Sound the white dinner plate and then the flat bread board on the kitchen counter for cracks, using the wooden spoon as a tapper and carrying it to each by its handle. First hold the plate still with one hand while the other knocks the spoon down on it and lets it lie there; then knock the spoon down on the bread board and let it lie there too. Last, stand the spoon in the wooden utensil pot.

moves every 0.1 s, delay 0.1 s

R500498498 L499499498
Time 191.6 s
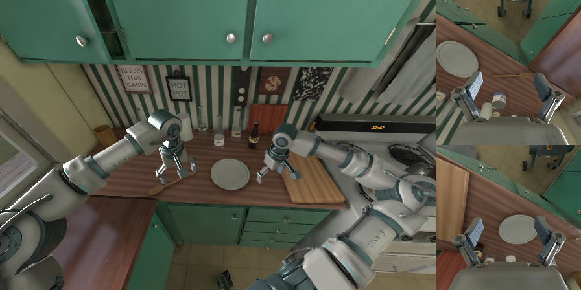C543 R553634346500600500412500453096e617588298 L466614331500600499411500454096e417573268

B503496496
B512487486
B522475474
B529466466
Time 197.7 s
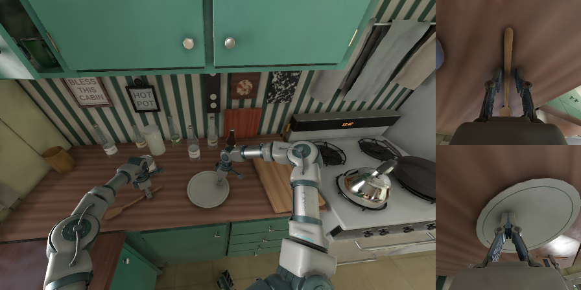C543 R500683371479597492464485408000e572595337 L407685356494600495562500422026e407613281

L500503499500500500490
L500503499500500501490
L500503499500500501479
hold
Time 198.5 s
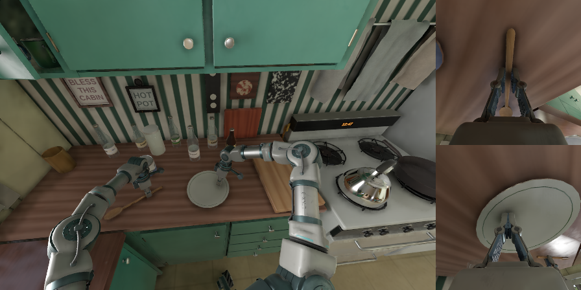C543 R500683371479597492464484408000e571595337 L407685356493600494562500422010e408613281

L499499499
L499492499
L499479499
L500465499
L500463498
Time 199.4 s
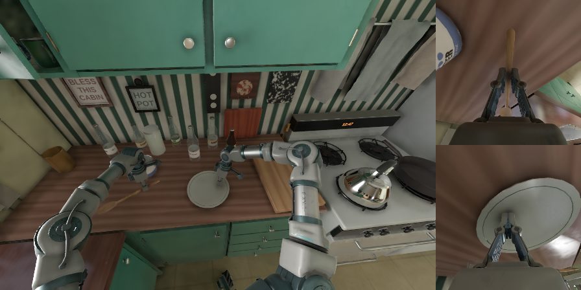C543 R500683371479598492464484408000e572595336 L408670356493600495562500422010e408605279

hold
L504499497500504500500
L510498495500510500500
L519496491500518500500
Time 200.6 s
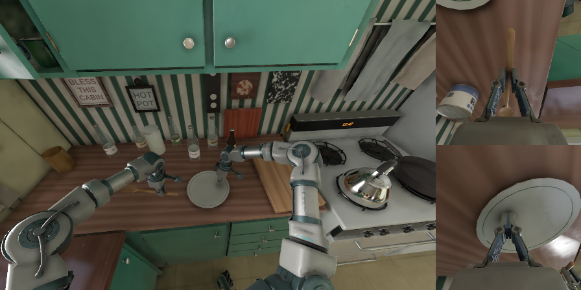C543 R500683371479598491464484408000e572595336 L434667347491600502485500401010e406594275

L533495487500530500500
L533495487500530500500
L533495487500530500500
L533496487500529500500e510499505
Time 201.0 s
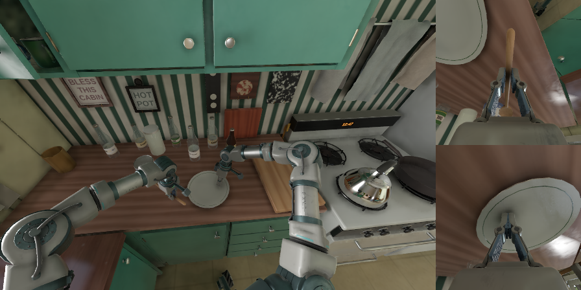C543 R500683371479598492464484408000e572595336 L449665342493600505443500418010e407593275

L534496487500530500500e511497504
L534495487500530499500
L533495486499530500500
L532496487499529500500
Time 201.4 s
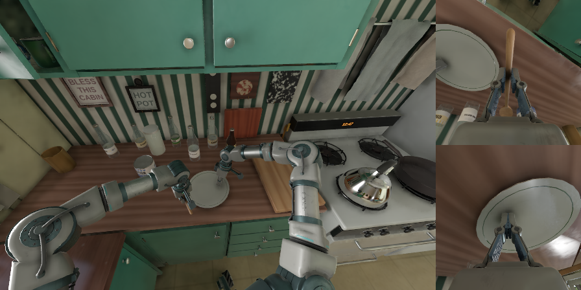C543 R500683371479598492464484408000e572595336 L464664336496600508412500452010e411591276

L532499488499529500500
L528510489496525499500
L522522491491519499500
L512536495486511499500
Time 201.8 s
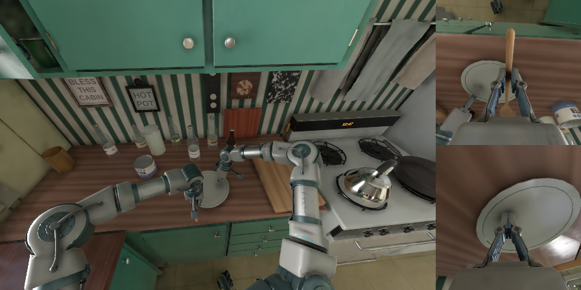C543 R500683371479598492464484408000e571595336 L478665331499600505400499493010e416594280

L503543499484504500500
L499529500490500500500
L498509498497500500527
hold
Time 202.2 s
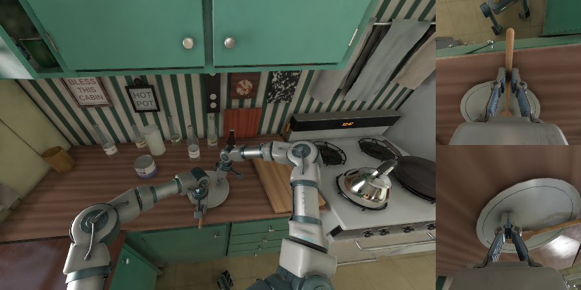C543 R500683371480597491464484408000e571594336 L481680330500599486400500503010e422608285

hold
hold
hold
hold
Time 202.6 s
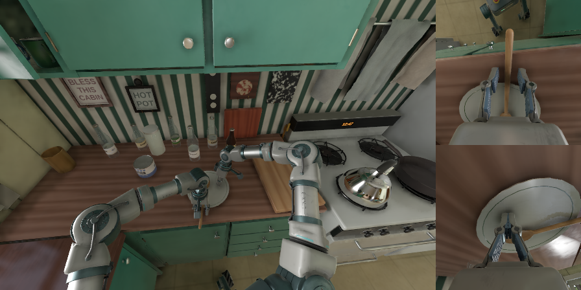C543 R500683371479598492464484408000e571595336 L481680330500599486400500503038e422608286

L500497500
L500491500
L499482499
L498469498e501482496
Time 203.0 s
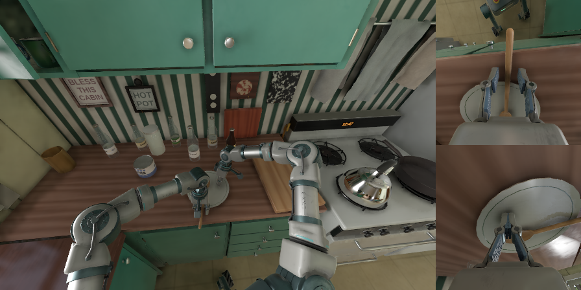C543 R500683371479598492464484408000e571594336 L481679331500599486400500503038e422607286

L496458496500500500503
L487456491501500500500
L476461484502500500505
L466472478502500500500
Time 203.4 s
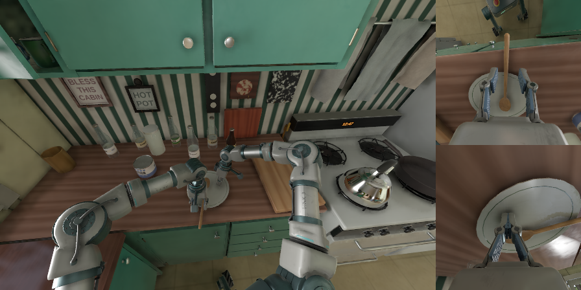C543 R500683371479597491464484408000e571594336 L478663329500599487400500503041e419597282

L460482474502500500503
L457487473502500500500e460489473
L457488473502500500504e461490470
L458488472502500500500e463493468
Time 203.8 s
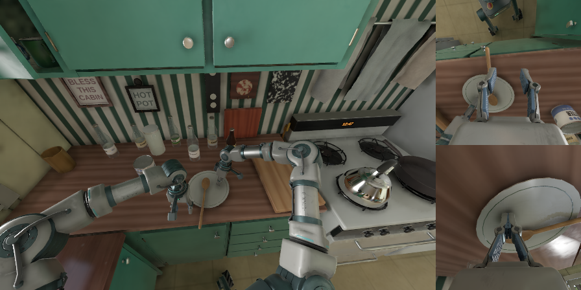C543 R500683371480598491464484408000e571594336 L462654319500600491400500503047e402590271

L457489472503499500503e464496465
L457489472502499500500e465499463
L457488473502500501504e468501462
L458489474502500501500e471502461
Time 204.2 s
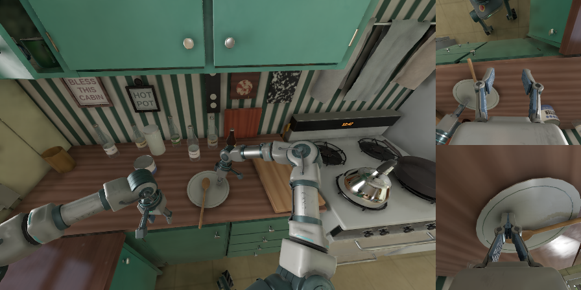C543 R500683371479598492464484408000e572595336 L444649307501600496400501502055e386588254

L461490475502500500500e475504462
L471492481e482504471
L482495488501500501500
L491498494500500501500
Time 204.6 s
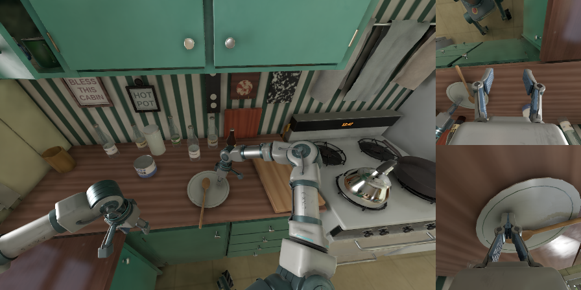C543 R500683372479598492464485408000e572595337 L429645297501600499400501503059e375589238

hold
hold
hold
hold
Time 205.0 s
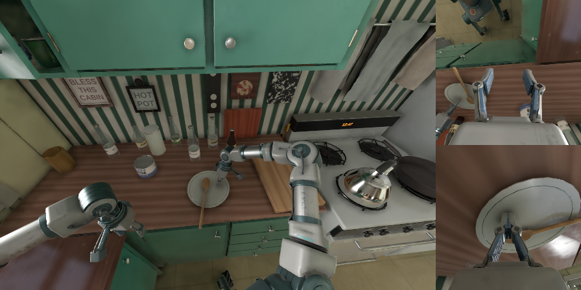C543 R500684372479597491464484408000e572595337 L427645296500600500400500503059e374589236

hold
L501499501
hold
hold
L500499499
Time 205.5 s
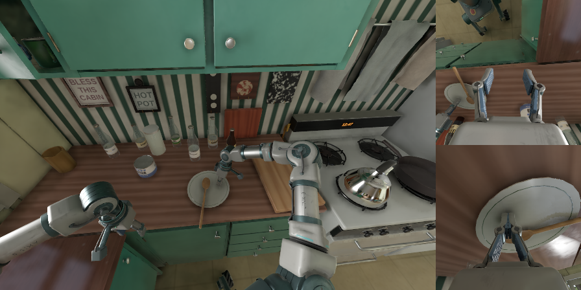C543 R500684371479597491464484408000e572595337 L427645296500600499400500503059e374589236

hold
R501501499
R501494499
R500484498500499500510
R498468494501495500509
R496459489501489500514
R492465484502480499500
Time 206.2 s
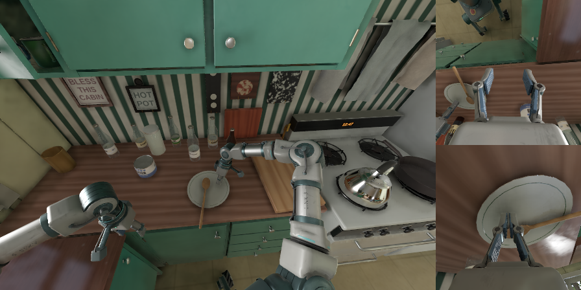C543 R500677370480598491467485407008e573592335 L427645296500600499400500503059e374589235

R489479479504473499510
R488490477504471499500
R489495477504471499504
R489497477504470499500
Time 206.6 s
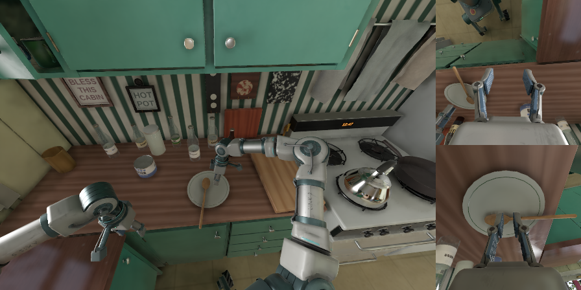C543 R497667363484598490502490401019e573588333 L427645296500600499400500503059e374589236

R490498477503470499504
R489498477503471499500
R489499478504471499505
R489499477504471499500
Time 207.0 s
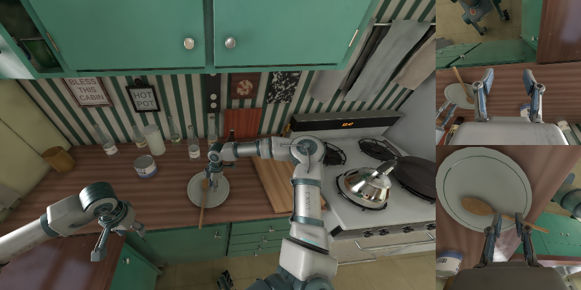C543 R492667353491599490545495411028e569587334 L427645296500600499400500503059e374589236

R489499477504471499504
R489498477504471499500
R489498477504471499504
R489499477503471499500 L500499499
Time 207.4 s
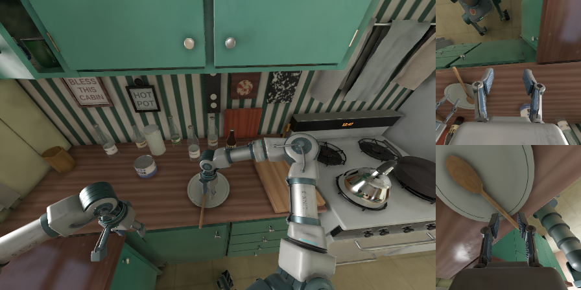C543 R488667343496600493579499439037e564585334 L427645296500600499400500503059e374589236

R490500478503471499504
R490502479504472500500e488506504
R491506480504475500500e490515508
R494511486502483500500e491519509
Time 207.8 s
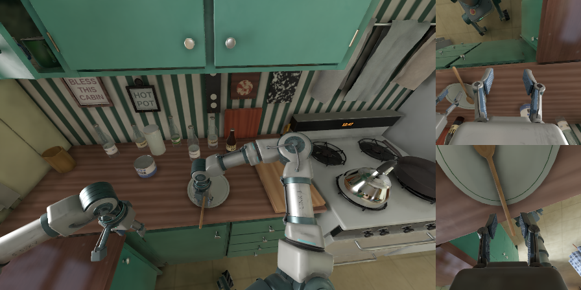C543 R483667334500600498598500479046e559585335 L427645296500600499400500503059e374589236

R497512493501491500500e495517508
R499508497e497512505
R500501499500499500500
R501499499
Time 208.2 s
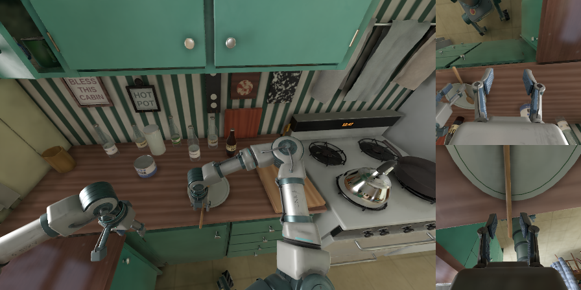C543 R481672330500600500600500497046e557591338 L427645296500600499400500503059e375589236

R501498499
hold
hold
R502499500
hold
